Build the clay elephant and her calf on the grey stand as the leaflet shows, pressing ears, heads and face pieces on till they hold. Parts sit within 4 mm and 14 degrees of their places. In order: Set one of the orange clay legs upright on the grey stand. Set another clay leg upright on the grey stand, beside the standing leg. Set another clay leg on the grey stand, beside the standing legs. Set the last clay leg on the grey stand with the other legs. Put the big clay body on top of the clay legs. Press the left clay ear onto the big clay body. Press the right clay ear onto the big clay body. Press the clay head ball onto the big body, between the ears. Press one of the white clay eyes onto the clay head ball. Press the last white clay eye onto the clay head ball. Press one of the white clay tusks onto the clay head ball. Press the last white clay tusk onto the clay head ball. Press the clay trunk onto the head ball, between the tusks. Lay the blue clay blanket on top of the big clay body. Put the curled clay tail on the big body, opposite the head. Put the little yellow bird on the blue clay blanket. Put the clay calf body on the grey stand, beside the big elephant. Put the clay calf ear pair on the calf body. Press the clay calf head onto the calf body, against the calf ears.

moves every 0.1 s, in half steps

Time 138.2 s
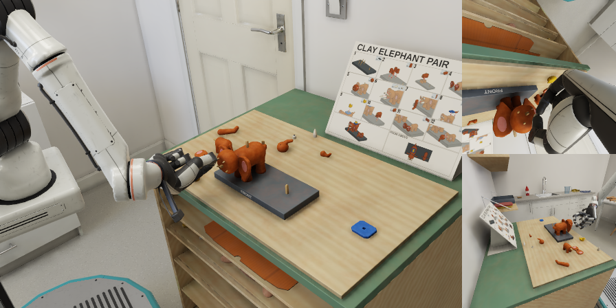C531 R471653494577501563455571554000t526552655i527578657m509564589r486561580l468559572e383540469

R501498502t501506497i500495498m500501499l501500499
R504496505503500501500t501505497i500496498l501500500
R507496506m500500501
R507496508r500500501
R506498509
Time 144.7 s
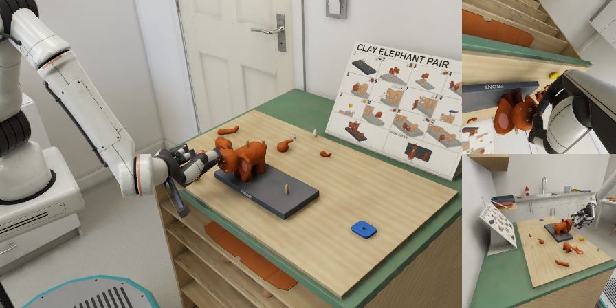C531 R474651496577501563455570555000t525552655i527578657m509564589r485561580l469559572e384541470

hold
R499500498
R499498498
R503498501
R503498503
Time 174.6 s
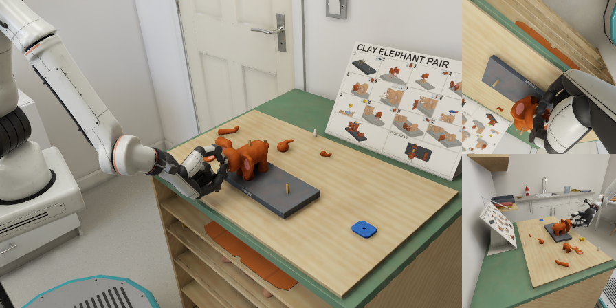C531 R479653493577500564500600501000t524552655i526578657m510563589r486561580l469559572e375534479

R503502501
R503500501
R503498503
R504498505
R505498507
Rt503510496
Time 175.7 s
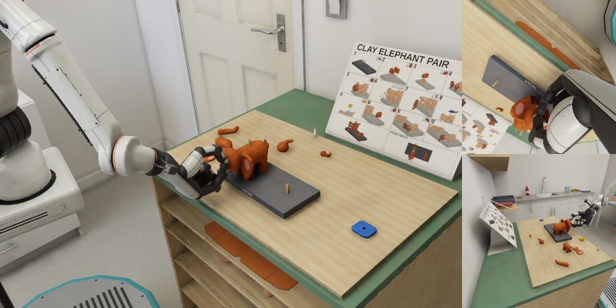C531 R479653493577500564500600501000t525551655i526577657m510563589r486561580l469559572e375534479

R500498504
hold
R502498506
hold
R504498505
R502500506
R502500504
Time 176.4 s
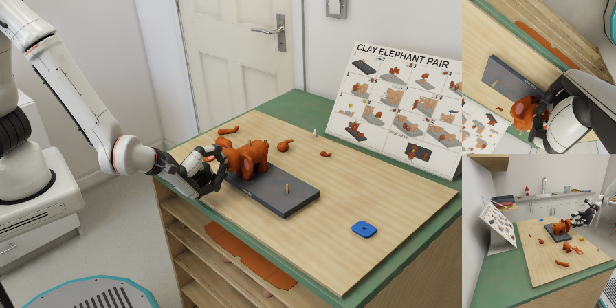C531 R479653493577500564500600501000t525552655i526578657m510563589r486561580l469559572e375534480

R502498504
R499498503
R498496501
R501496502
R503496503
hold
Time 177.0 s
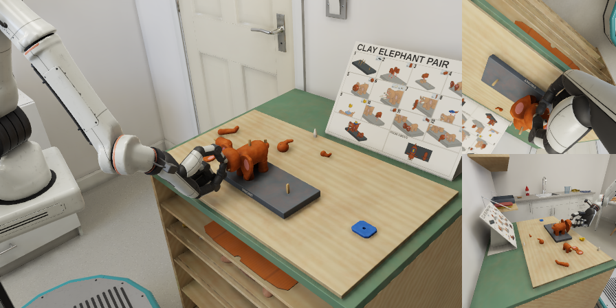C531 R479653493577500564499600501000t525552655i526578657m510563589r486561580l469559572e375533480

R505498502
hold
R502494499
R504494498
hold
R501498497
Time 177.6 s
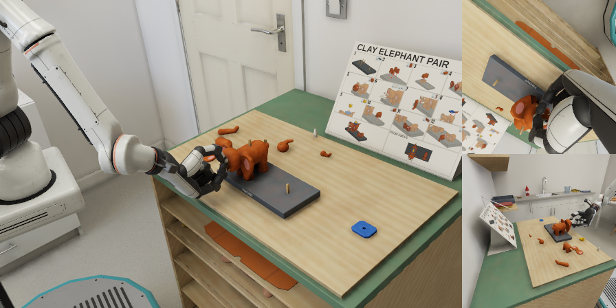C531 R479653493577500564499600501000t525552655i526578658m510563589r486561580l469559572e374533480

R503496497
R504496498
R504496500
R505498502
R504498505
R506498504
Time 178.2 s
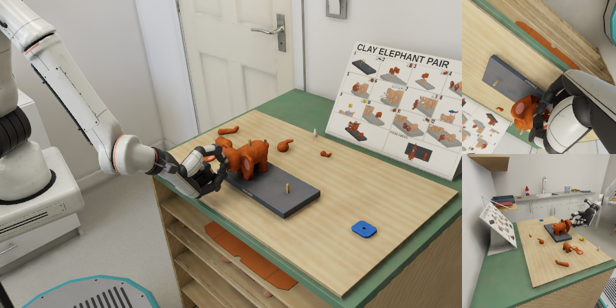C531 R479653493577500564500600501000t525552655i526578657m510563589r486561580l469559572e375533480

R506498504
R504498505
R504498500
R506500498t501509496i502489494
R506498498
R503500497
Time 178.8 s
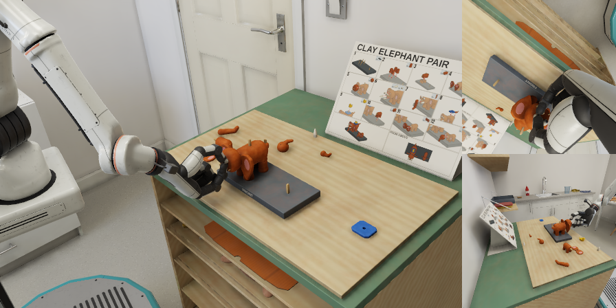C531 R479653493577500564500600501000t524552655i526578657m510563589r486561580l469559572e375534479

hold
R502500499
R503498503
hold
R505498502
R505500502
R504502498
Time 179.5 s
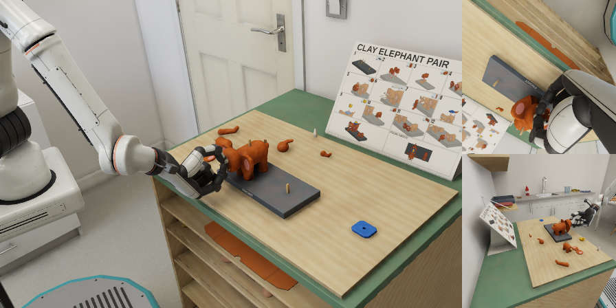C531 R479653493577500564500600501000t524552655i526578657m510563589r486561580l469559572e375534479

R504500498
R503498503
hold
R504498505
R506498504
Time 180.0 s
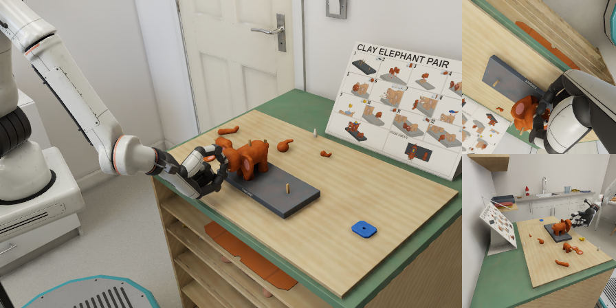C531 R479653493577500564500600501000t524552655i526578657m510563589r486561580l469559572e375534479

hold
R504502500
R504504500
R504504498
R502504499
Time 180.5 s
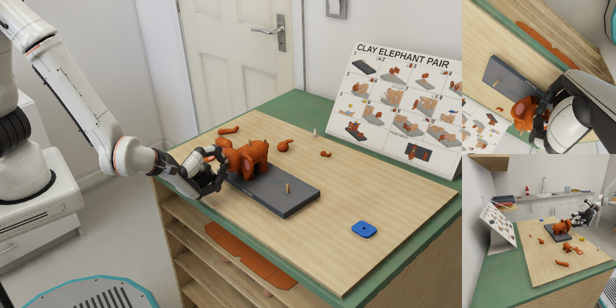C531 R479653493577500564500600501000t524551655i527577657m510563589r486561580l469559572e375534479

R501502502
R502500504
hold
R504500505
hold
R502502504
R499504503
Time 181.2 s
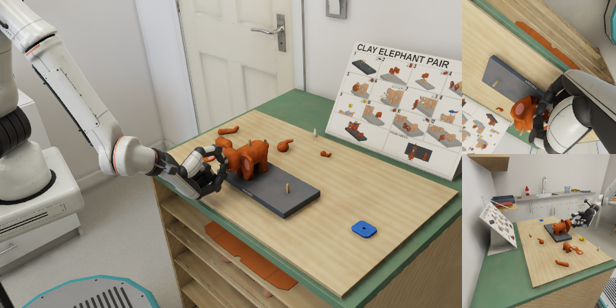C531 R479653493577499564500600501000t524551655i527577657m510563589r486561580l469559572e375534479

R500506504
R497506503
R497502503
R500498504
hold
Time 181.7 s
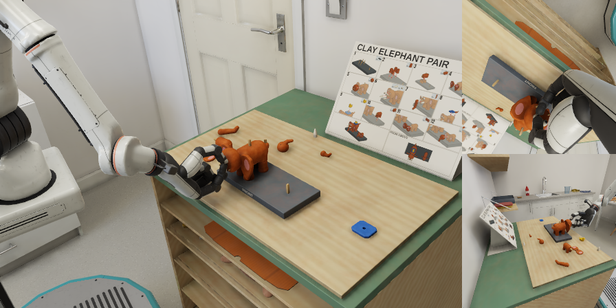C531 R479653493577500564500600501000t525551655i527577657m510563589r486561580l469559572e375534479

R502500504
hold
R502502506
hold
R498502505
hold
R498502505
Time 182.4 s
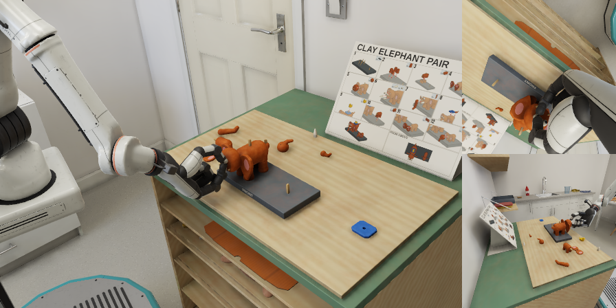C531 R479653493577499564500600501000t525551655i527577657m510563589r486561580l469559572e375534479

R496500502
R499500503
R502500504t501509496i501493495
R502500504t501508497i501493496
R504500505t501509497
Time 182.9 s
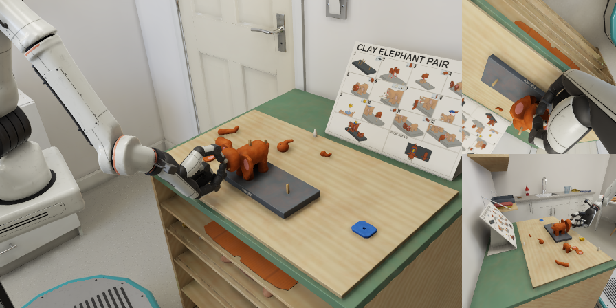C531 R479653493577500564500600501000t525551655i526577657m510563589r486561580l469559572e375534480

Rt502510496i502492495
R502498506i502491495
R501496502
hold
hold
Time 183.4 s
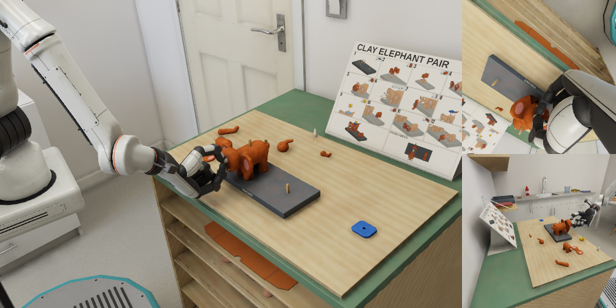C531 R479653493577500564500600501000t525551655i527577657m510563589r486561580l469559572e375533480

R502494499
hold
R504494500
hold
R503496503
R505496502
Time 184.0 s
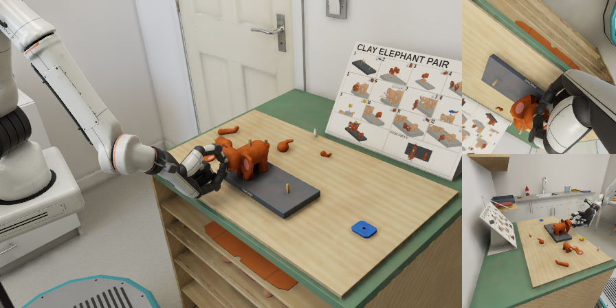C531 R479653493577500564499600501000t525552655i527578657m510563589r486561580l469559572e374533480

R506498504
hold
hold
hold
R504498505
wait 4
R503498501
hold
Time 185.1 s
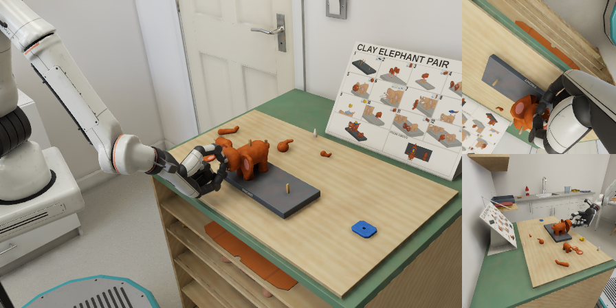C531 R479653493577500564500600501000t525552655i527578657m510563589r486561580l469559572e374533480

hold
R504498505
R506498504
hold
R505496502
R504496500
R504498500
R505498502
R506500504
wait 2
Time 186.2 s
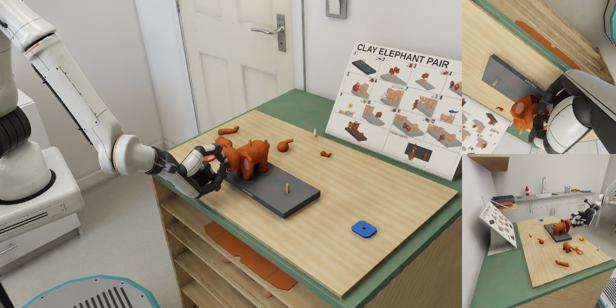C531 R479653493577500564500600501000t525551655i527577657m510563589r486561580l469559572e375533480

R504498500
R504500498
R504498500
R504498505
hold
R505498507
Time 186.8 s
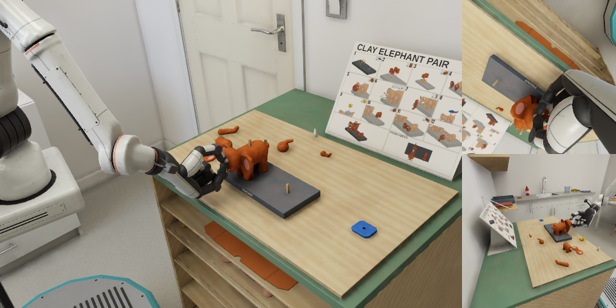C531 R479653493577500564500600501000t525551655i527578657m510563589r486561580l469559572e375534480

R504498505
R504498500
R506500498
R505500496
R505500496
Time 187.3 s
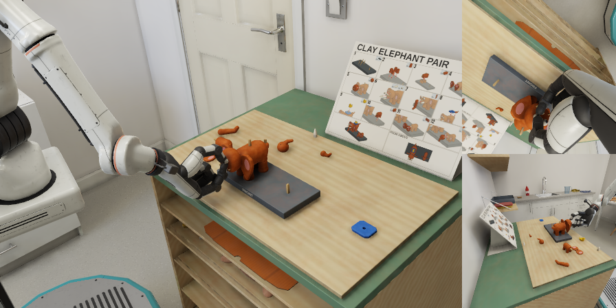C531 R479653493577500564500600501000t525551655i527578657m510563589r486561580l469559572e375534479

R502500499
hold
R503498501
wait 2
R512500508
R519500514
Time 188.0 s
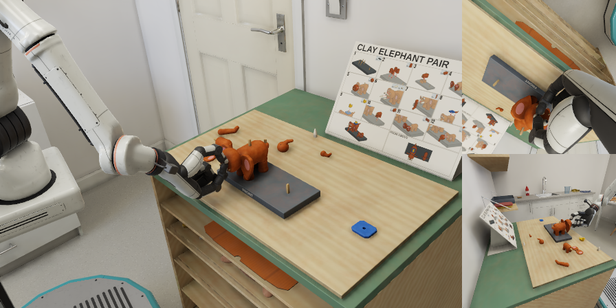C531 R479653493577500564500600501000t525551654i527577657m510563589r486561580l469559572e375534479

R519498514t501511496
R513498510
R500498500
R493498494
R493498494
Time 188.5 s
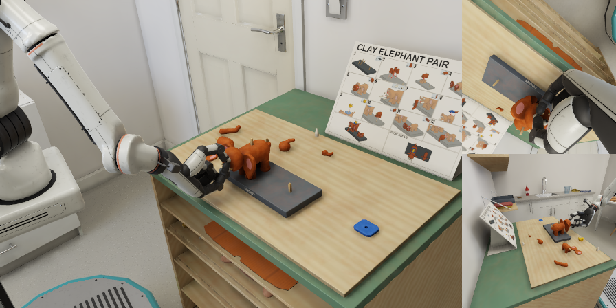C531 R481653494577500564500600501000t524552655i527578658m510563589r486561580l469559572e376534480

hold
hold
R494500496t501505498i501495497
R491500495t500499500i500499500
R491498493i500501500
R490498491t500498500i500502500
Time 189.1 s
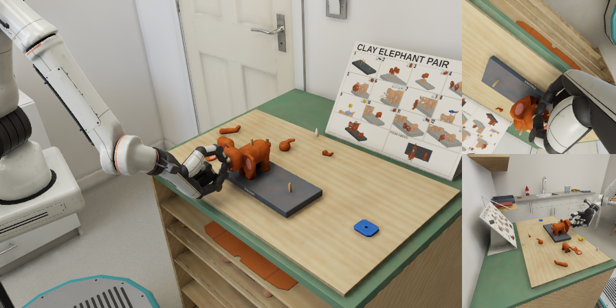C531 R480653493577500564500600501000t524552655i527577658m510563589r486561580l469559572e375534479

R487500490t500496500i499506500m500499503r500499502l500499502
R485500489i499506499m500499508r500498506l500500504
R480498489t500499499m499499508r500498505l501497507
R479498485m499500509r500496506l501499504
R477498481m499500508r500497505l501497507
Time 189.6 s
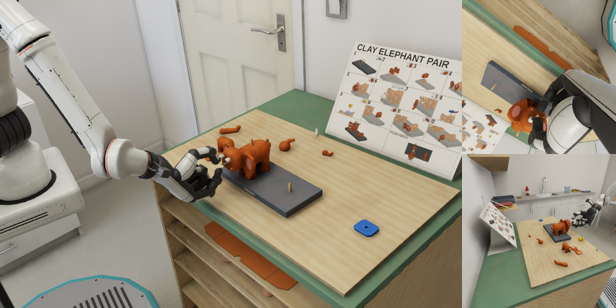C531 R475653489577500564500600501003t524549655i526585657m509562598r486558586l469557578e373533478

R475500482m500500507r500497505l501499506
R482500488m500500503r500500503l501498504
Rm500500502r500500502l501500502
Rr500501502
Rr500501502
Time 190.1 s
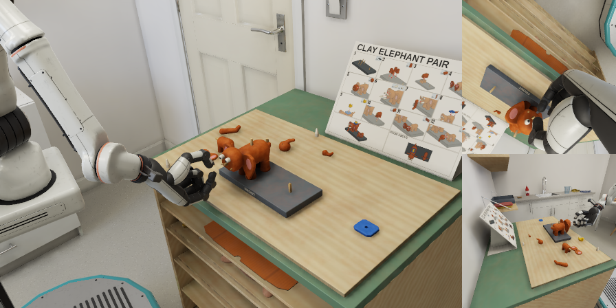C531 R472653487577500564500600501003t524549654i526585657m509562604r486556592l470555584e371533477

R499496503499500503500t500497500i499502499m500500501r500501502
R493484509492500512500t500494500i499505499
R487474516485502521500i499504500
R479474528481502527500
R474480537479502528500t500499500
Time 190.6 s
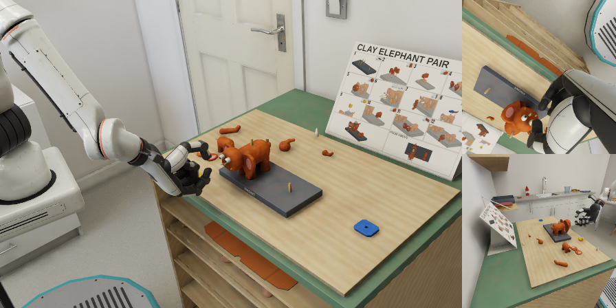C531 R469650490577516562486599492011t524544654i525589657m509562605r486557593l470556584e361528486

R471484540479502528500
R468490543482502529500
R468494548482502529500
R466498550481502527500
R465498551480502530500
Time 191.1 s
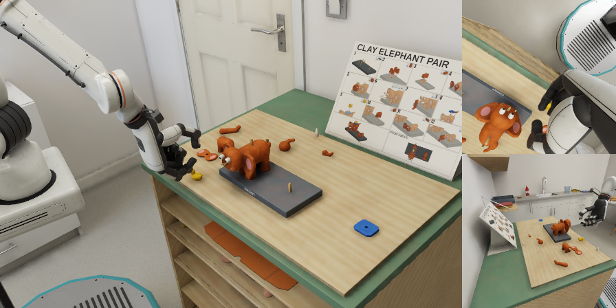C531 R460649501570546554461589475011t524543654i525589657m509562605r486557593l470556584e346526494

R461502557479502532500
R457508565478502535500
R453512571475502538500
R447518577470504544500
R442524586468504550500
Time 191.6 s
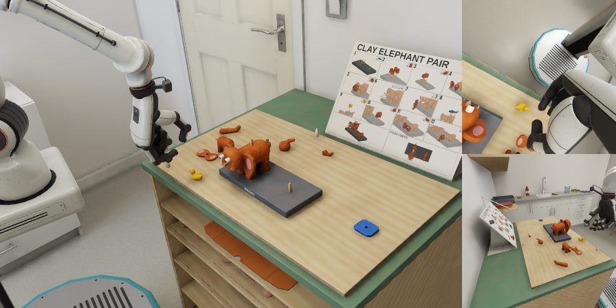C531 R446653517550578537434562458011t524543654i525589657m509562605r486557593l470556584e348526496

R444532590466504550500
R448538586466504550500
R456540572470504549500
R467540557474504543500
R480538536479502534500
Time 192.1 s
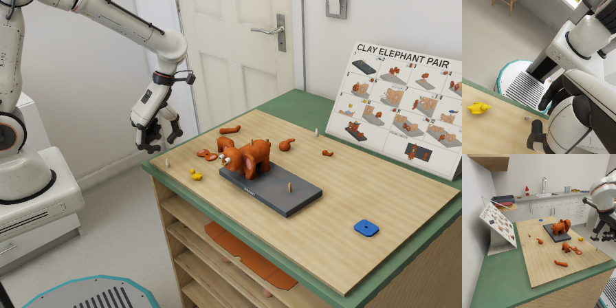C531 R431663536512599507415514450011t524543654i525589657m509562605r486557593l470556584e376535513

R490532519486502525500
R495518509493502514500
hold
hold
hold
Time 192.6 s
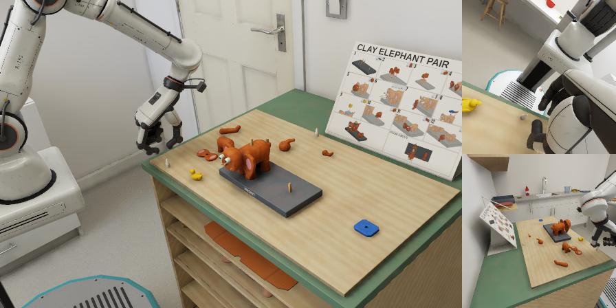C531 R429668538500600500413500450011t524543654i525589657m509562605r486557593l470556584e385541519

R499500498
hold
hold
R498500496
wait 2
R499498498
hold
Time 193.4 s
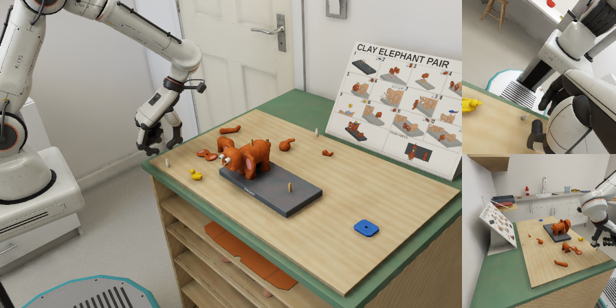C531 R429668538500600500413500450011t524543654i525589657m509562605r486557593l470556584e385541519

R501506493
R506524483
R507540475
R506540483
R501530493500500500500
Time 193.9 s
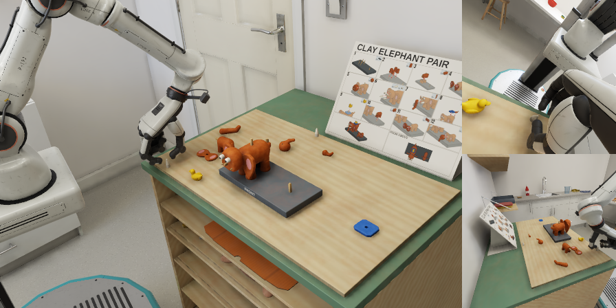C531 R431675534500600500413500450011t524543654i525589657m509562605r486557593l470556584e389543520

R499520498
R499512498
hold
hold
hold
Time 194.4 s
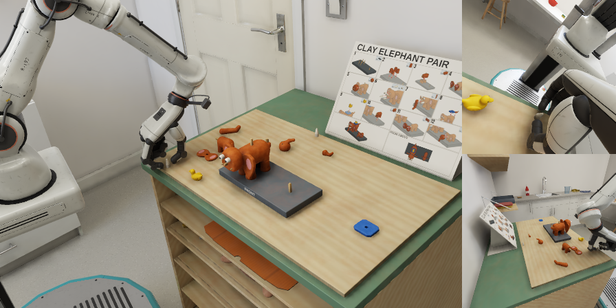C531 R431678534500600500413499450011t524543654i525589657m509562605r486557593l470556584e390545520

hold
R497500499500498500500t500505500i501495500
R498502501
Ri501495500
Rt500503501i500495500
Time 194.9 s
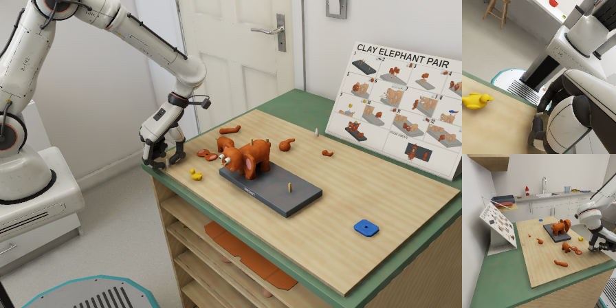C531 R431679534500600500414499450004t524548654i526584657m509562605r486557593l470556584e390545521

Ri500495500
Rt500503500i500495500
Rt500504500i501494500
Rt500504499i501494499
Rt500501498i500498498
